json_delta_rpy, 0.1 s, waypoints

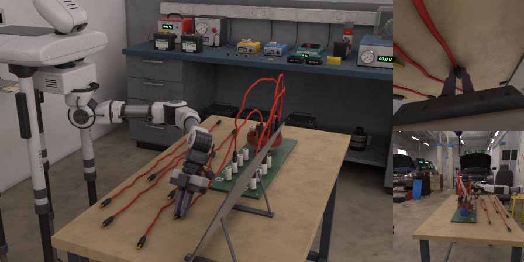R 786 -270 836, -9 -48 -87, 98 -19 0, 14. Base. Camera 1331 -1377 1566, -38 86 -35, 91 41 0

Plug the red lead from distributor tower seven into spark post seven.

{"arm": {"position": {"x": 2.1, "y": 4.3, "z": 17.2}, "rotation": {"roll": 3.4, "pitch": -1.6, "yaw": -3.5}, "grip": 0.00}, "base": {"forward": -0.2, "left": -0.5, "turn_left": 0.0}}
